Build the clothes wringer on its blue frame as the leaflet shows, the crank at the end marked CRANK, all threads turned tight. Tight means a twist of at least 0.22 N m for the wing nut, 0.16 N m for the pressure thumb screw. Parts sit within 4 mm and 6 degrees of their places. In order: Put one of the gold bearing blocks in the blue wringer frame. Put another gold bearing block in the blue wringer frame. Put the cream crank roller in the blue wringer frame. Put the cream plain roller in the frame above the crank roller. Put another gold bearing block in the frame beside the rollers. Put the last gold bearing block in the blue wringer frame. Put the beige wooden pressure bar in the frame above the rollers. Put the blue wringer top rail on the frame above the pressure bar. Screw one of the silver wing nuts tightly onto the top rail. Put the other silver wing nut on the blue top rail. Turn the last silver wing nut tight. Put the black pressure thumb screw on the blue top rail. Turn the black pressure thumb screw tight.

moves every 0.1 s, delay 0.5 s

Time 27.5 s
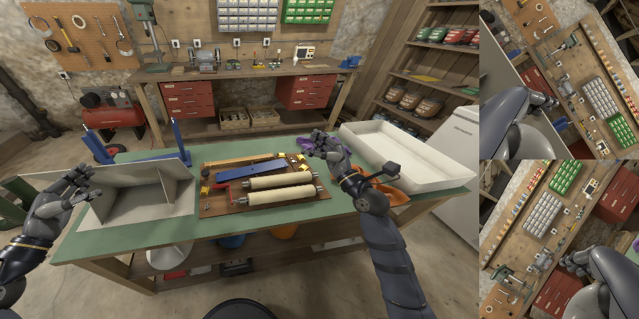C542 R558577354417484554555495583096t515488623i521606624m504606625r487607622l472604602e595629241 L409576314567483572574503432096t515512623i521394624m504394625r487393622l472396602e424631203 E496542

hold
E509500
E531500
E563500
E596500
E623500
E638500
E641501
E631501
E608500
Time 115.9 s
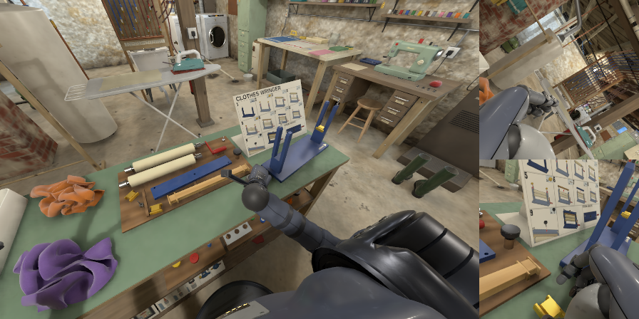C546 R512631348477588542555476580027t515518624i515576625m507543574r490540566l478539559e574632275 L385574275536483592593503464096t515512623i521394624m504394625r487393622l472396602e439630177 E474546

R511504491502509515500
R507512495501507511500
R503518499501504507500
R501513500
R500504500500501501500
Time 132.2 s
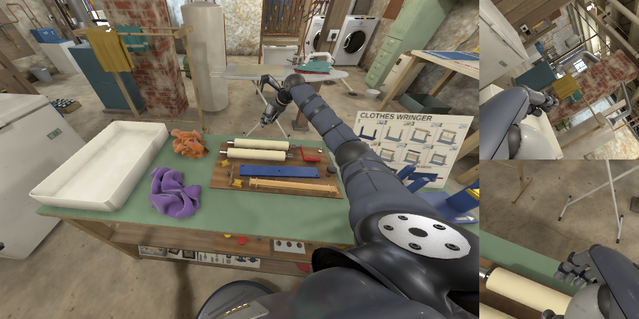C546 R530611411460589478510528596051t515517624i521582626m504585625r488585622l472587609e583583329 L385575275536483592593503464096t515512623i521394624m504394625r487393622l472396602e439630176 E474546

hold
hold
R500500500
hold
R499502500500499497500
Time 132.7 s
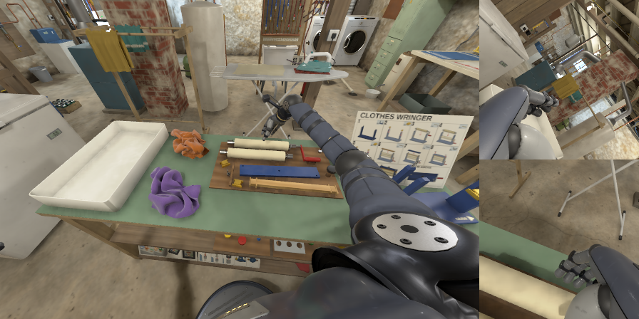C546 R532624412460589478510528596061t515509624i521584626m504585625r488585622l472587609e583587327 L385575275536483592593503464096t515512623i521394624m504394625r487393622l472396602e439630176 E474546

R498507500500498493500
R497512500499497490500
R497514501499497490500
R498514501499497492500
R499514500
R500514500500500498500
R500515499
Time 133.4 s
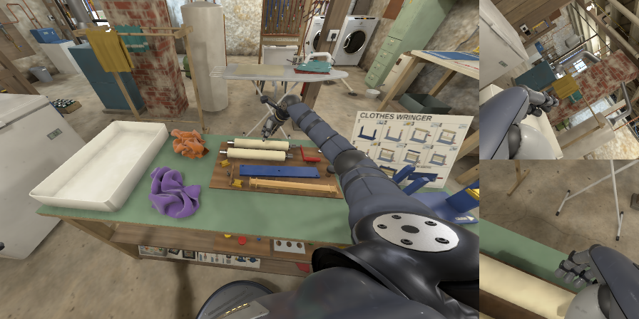C546 R531626412467591477510527596061t515509624i521584626m504585625r488585622l472587609e581587328 L385575275536483592593503464096t515512623i521394624m504394625r487393622l472396602e439630176 E474546

R500515500t500509500i500492500m500492500r500492500l500492500
R500514500t500512500i500489500m500488500r500488500l500489500
R500511500t500512500i500489500m500488500r500488500l500490500
Rt500506500l500491500
Rt500509499i500496499m500500499r500499500l500496500
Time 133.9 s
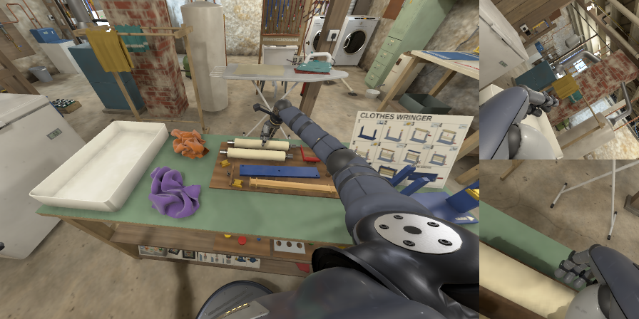C546 R531634412477594475509528596061t515509624i521584626m504585625r488585622l472587609e577589329 L385575275536483592593503464096t515512623i521394624m504394625r487393622l472396602e439630176 E474546

Rt502528493i499487497m500496498r500497499l500500499
Rt504544484i499479494m500491497r500495499l500499500
Rt505547481i499476493m500489496
Rt505547481i499473492m500486496l500496500
R501500500500500500500r500494499l501497500
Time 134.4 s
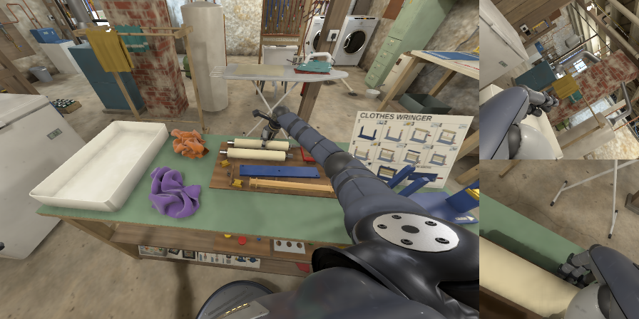C546 R531639412477594475509528596045t515515625i521575626m504574626r488574622l472575610e577590328 L385575275536483592593503464096t515512623i521394624m504394625r487393622l472396602e439630176 E474546

hold
R501494500l501496500
R501483500
R500471501
R499461501
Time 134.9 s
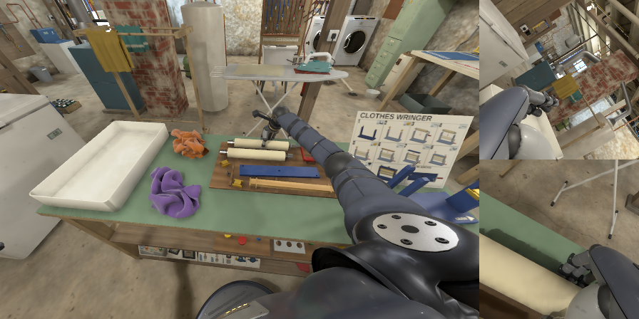C546 R531639412477594475509527596041t515519624i520575625m504574625r487574622l472575609e577590328 L385575275536483592593503464096t515512623i521394624m504394625r487393622l472396602e439630176 E474546

R501452499501500500500
R503446498502499501500
R507443498504498501500t502546481i501471492r501494499
R510444497506497501500e515482500
R512444496507497502500e518481498
